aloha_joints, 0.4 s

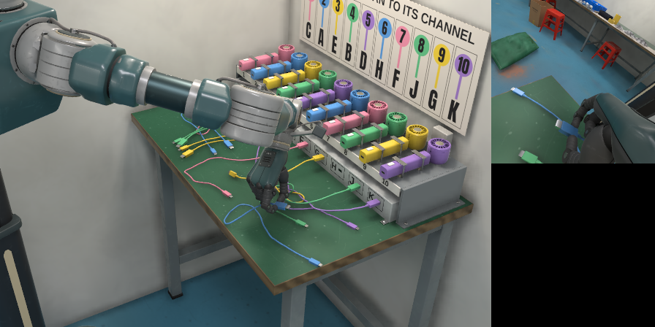R joints 68 62 -96 87 -95 102 28, 388 -402 55, 2 -20 -98, -100 -7 0, 3, tips 18 34 105, 20 59 108, 6 45 63, -10 42 56, -22 42 51. Torso joints 758. Base. Camera -485 -1045 892, 64 54 -55, 65 -76 0
[1.180, 1.080, -1.673, 1.522, -1.651, 1.779, 0.484, 0.03, 0.018, 0.034, 0.105, 0.020, 0.059, 0.108, 0.006, 0.045, 0.063, -0.010, 0.042, 0.056, -0.022, 0.042, 0.051, 0.758, 0.000, 0.000, 0.000]

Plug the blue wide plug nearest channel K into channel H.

[1.238, 0.968, -1.738, 1.508, -1.899, 1.785, 0.126, 0.00, 0.020, 0.046, 0.100, 0.021, 0.046, 0.100, 0.006, 0.044, 0.063, -0.010, 0.043, 0.055, -0.021, 0.041, 0.051, 0.758, 0.000, 0.000, -0.001]
